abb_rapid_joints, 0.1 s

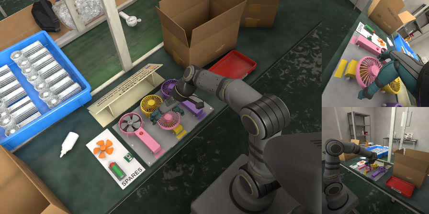R joints 16 7 4 114 46 59 -102, 437 37 49, 2 4 -100, 41 91 4, 81, tips 13 -18 99, 18 97 100, 3 96 101. Torso joints 334. Base. Camera -3 350 922, 47 -31 -83, -66 -74 -10
MoveAbsJ [15.5,6.8,3.9,113.8,45.8,59.0,-101.5], vmax, fine, tool0;
g_MoveTo 80.6;
Set_thumb [13.2,-17.6,99.1];
Set_index [18.3,96.6,99.7];
Set_middle [3.0,96.5,101.4];
Set_torso [334.4];
Set_base [0.0,0.0,0.0];

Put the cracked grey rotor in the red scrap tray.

MoveAbsJ [15.5,4.6,3.7,110.9,43.9,62.6,-97.6], vmax, fine, tool0;
Set_thumb [12.7,-18.3,98.9];
Set_index [18.2,96.6,99.7];
Set_middle [3.1,96.0,101.5];
Set_base [-0.1,0.0,0.0];
